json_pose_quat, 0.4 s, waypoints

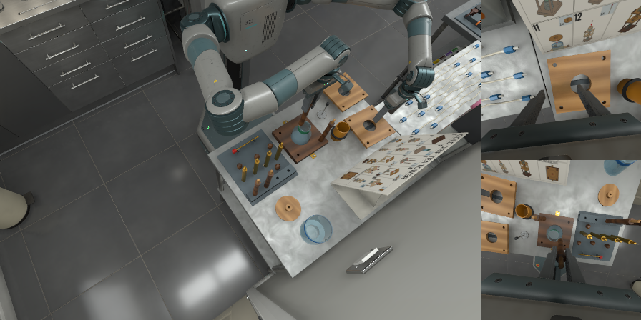R 487 -31 1083, 0 -1 -100, 0 -100 1, 21. L 633 365 873, 0 0 -100, -8 -100 0, 83. Base. Camera 805 -566 1901, -31 23 -92, 56 83 2
{"right": {"position": [0.487, -0.031, 1.083], "rotation": [0.004, 1.000, 0.001, -0.002], "gripper": 0.021}, "left": {"position": [0.633, 0.365, 0.873], "rotation": [0.000, 0.999, -0.038, -0.001], "gripper": 0.083}, "base": [0.000, 0.000, 0.000]}

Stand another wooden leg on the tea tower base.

{"right": {"position": [0.434, 0.052, 1.030], "rotation": [0.001, 1.000, 0.001, -0.004], "gripper": 0.012}, "left": {"position": [0.633, 0.364, 0.873]}}
